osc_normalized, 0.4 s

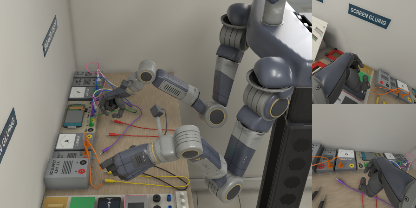R 551 -104 103, 16 25 -96, 87 -50 2, 6, tips 17 32 106, 18 62 107, 6 43 74, -10 40 66, -22 39 59. L 514 296 243, 50 -63 -59, -79 -62 0, 14, tips 17 -27 106, 17 -68 108, 6 -44 74, -10 -40 66, -21 -39 60. Base. Camera 430 1170 999, -3 -83 -55, -100 3 1

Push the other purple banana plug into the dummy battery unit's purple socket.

[-0.085, 0.139, -0.227, 0.357, -0.193, -0.184, 0.87, 0.000, 0.000, 0.000, 0.000, 0.000, 0.000, 0.000, 0.000, 0.000, 0.000, 0.000, 0.000, 0.000, 0.000, 0.000, 0.000, 0.000, 0.000, 0.000, 0.000, 0.000, 0.70, 0.000, 0.000, 0.000, 0.000, 0.000, 0.000, 0.000, 0.000, 0.000, 0.000, 0.000, 0.000, 0.000, 0.000, 0.000, 0.000, 0.000, 0.000]
